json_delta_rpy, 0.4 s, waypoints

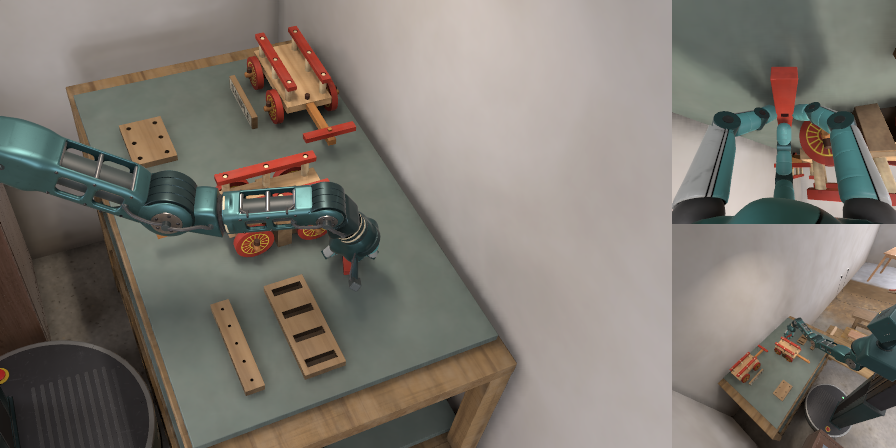R 696 -128 855, 17 50 -85, -68 68 27, 17, tips 0 -18 152, 17 10 152, -11 7 149. Base. Camera 235 -985 2040, 29 58 -76, 92 -37 7

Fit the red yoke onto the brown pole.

{"arm": {"position": {"x": 0.6, "y": -0.4, "z": 96.7}, "rotation": {"roll": 0.0, "pitch": -0.1, "yaw": 0.0}, "grip": 0.01, "thumb": {"thumb_x": 0.0, "thumb_y": 4.7, "thumb_z": -2.2}, "index": {"index_x": -6.0, "index_y": -4.0, "index_z": -3.0}, "middle": {"middle_x": -0.4, "middle_y": 0.1, "middle_z": 0.2}}}
